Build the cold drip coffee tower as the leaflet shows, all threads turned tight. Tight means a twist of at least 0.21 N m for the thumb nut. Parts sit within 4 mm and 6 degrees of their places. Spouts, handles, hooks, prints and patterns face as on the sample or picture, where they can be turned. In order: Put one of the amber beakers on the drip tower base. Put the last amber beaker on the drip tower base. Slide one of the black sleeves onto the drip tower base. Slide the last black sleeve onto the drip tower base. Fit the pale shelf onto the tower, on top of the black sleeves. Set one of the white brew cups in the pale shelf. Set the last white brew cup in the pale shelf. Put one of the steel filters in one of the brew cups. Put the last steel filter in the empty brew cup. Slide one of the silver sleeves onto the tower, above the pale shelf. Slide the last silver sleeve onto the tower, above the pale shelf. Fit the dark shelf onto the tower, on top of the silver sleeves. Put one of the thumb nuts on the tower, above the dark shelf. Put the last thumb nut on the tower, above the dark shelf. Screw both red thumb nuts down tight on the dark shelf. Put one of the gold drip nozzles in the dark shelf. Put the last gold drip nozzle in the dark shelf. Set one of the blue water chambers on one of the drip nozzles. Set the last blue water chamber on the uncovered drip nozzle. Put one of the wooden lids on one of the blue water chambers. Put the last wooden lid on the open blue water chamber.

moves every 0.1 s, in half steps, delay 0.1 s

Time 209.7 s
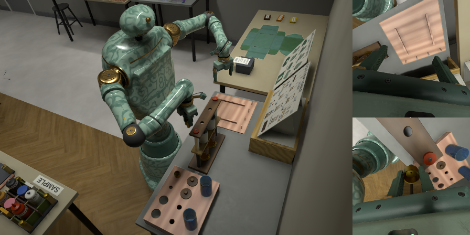C545 R489712460500600499554499416033e441672412 L541731562501600500589499546100e524668632

R563486531
R544516521
R522532509
R508536503
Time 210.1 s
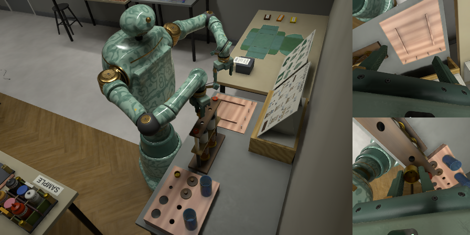C545 R502711466500600499554499416033e450672418 L541731562501600500589499546100e524668632

R500524500
hold
hold
hold
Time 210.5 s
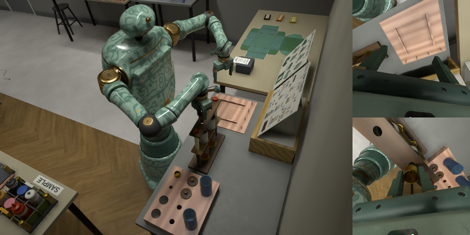C545 R502715466501600499554499416033e449674418 L541731562501600500589499546100e524668632

R500502500
R502506499
R500514500
R498522501
R499528498
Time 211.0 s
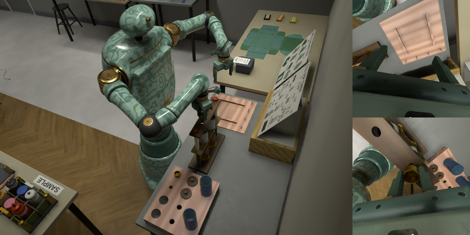C545 R502717466500600499554499416033e449676419 L541731562501600500589499546100e524668632

R500532500
R500526500
R498514501
hold
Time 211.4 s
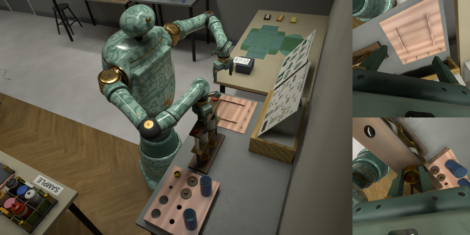C545 R503723466501600499554499416033e448679419 L541731562501600500589499546100e524668632

R498500501
hold
hold
R500500500498500501517
hold
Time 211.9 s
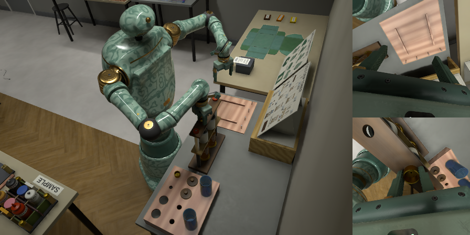C545 R502724466500600499554499416036e448679419 L541731562501600500589499546100e524668632

hold
hold
R498490501
R498474501502500499500
